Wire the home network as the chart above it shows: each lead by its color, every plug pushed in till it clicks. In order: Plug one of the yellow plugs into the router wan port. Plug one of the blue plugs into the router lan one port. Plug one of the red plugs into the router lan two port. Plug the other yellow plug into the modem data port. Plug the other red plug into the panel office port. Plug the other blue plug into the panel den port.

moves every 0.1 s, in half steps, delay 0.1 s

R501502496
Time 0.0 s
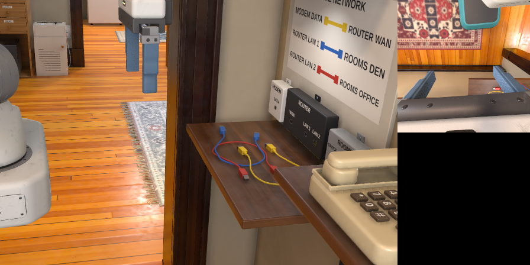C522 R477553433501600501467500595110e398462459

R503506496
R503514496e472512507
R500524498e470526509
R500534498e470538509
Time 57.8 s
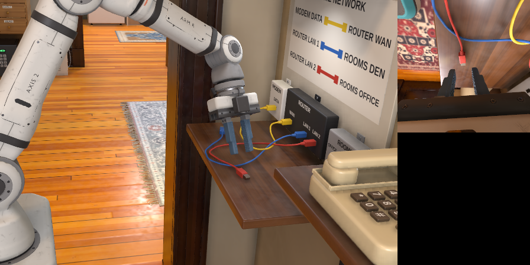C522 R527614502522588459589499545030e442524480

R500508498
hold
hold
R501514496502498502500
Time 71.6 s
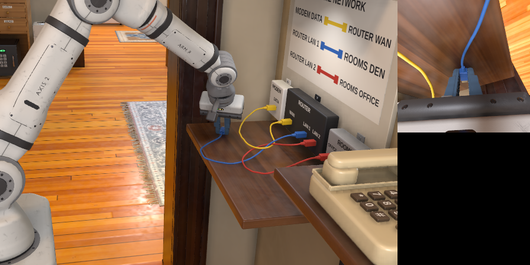C522 R519625564510588546402500521014e447528487

R501454496
R501438494
R508434481500506500500
R519438465500512500500
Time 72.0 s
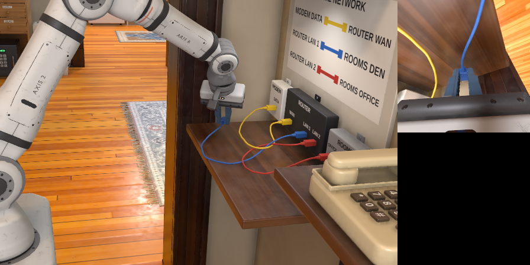C522 R520614563510588546402500522014e443525484

R534460437500522500500
R546484415500530500500
R550498406500534500500
R553500404500536500500
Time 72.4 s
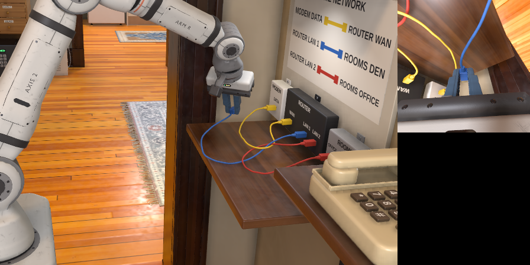C522 R527606549518588544408500539014e441522477

R553500404498536500500
R551502404498536500500
R550502406498536500500
R551500404500536500500
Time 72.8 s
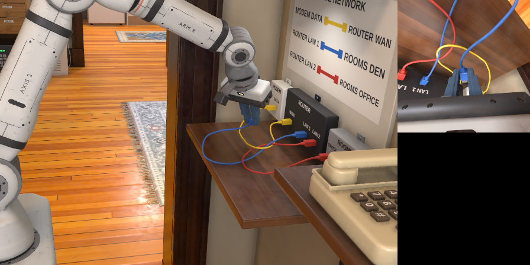C522 R538606529529588537422500562014e441522471

R553500404500536500500
R553502404498536500500
R553502404498536500500
R551502404500536502500
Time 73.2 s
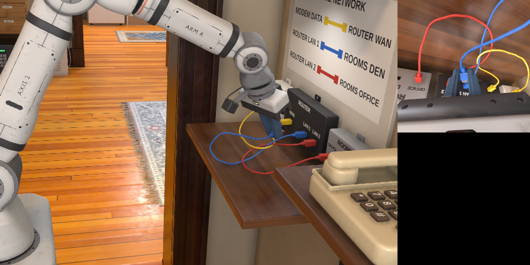C522 R550605508538588528441500581014e444522467

R551500404500536502500
R552504408498536500500
R550516428498532500500
R548532452500526500500
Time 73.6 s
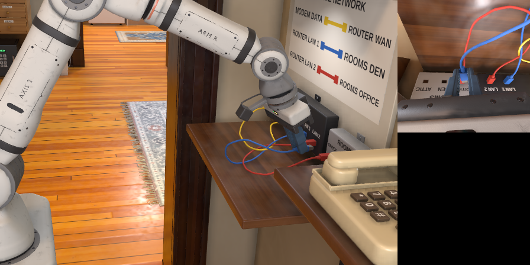C522 R561605489543588517465500594014e450525463

R535534478500516500500
R522528494500508500500
R508516500
hold
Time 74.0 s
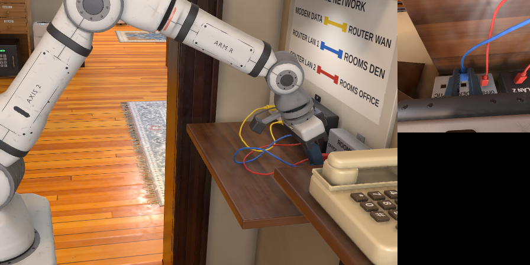C522 R567612485545589512475499597014e456529463

hold
hold
R502502498
R507502497500500498500
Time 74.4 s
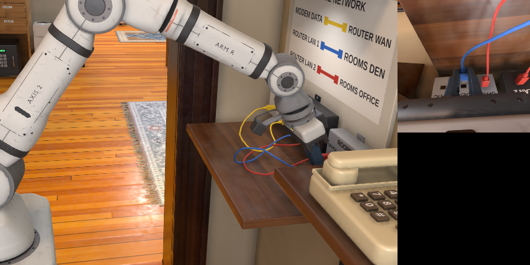C522 R567612485545589512475499597014e456529464

R509502496
R511502496
R511502496
R511502498
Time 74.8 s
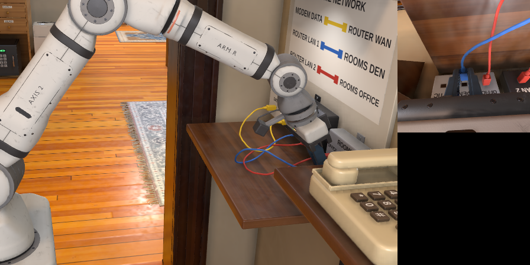C522 R570612485546588512475500597014e457530463

R511502498
R510502500
R510502500
R510502500
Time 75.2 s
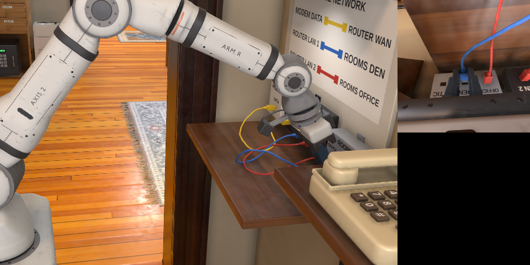C522 R572611485546588512475500597014e459531464

R512502500
R512502500
R510502500
R510504500
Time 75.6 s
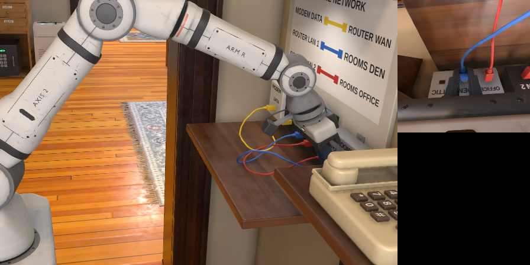C522 R574611485545588512475500597014e461532464

R512504500500500498500
R514504501
R514504501
R516504501
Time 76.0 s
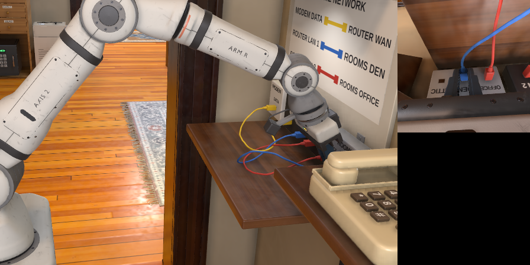C522 R575611486545588512475500597014e462533464

R518504501
R520504502
R516504501
R520504502
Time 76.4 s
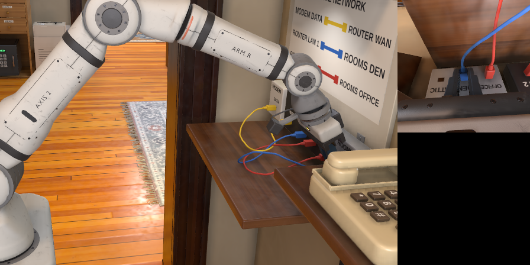C522 R576611486545589512476500597014e463534464

R504504499500500500500
R504504499500500498500
hold
R504504499500500498500
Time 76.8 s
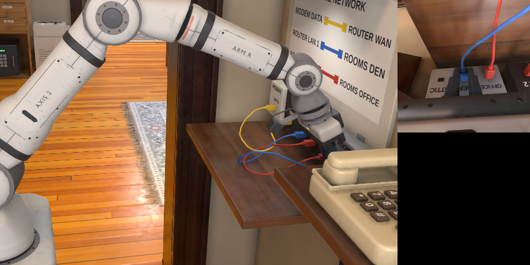C522 R576611486545589512476500597014e463534464

hold
hold
R500504498500500498500
R496504497
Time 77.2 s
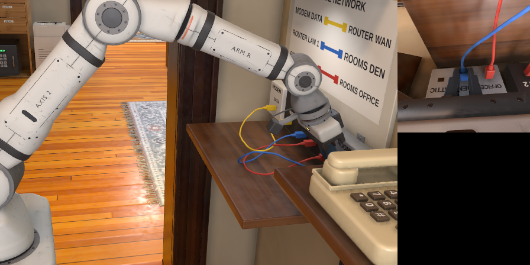C522 R576611486546588511476500597014e462533464

hold
hold
R500500498500500500500
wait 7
R500502498500500500516
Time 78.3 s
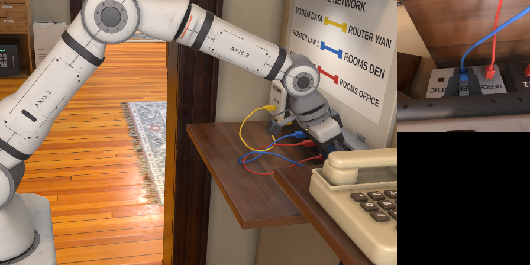C522 R576611486546588511476500597014e462533464

hold
hold
hold
hold
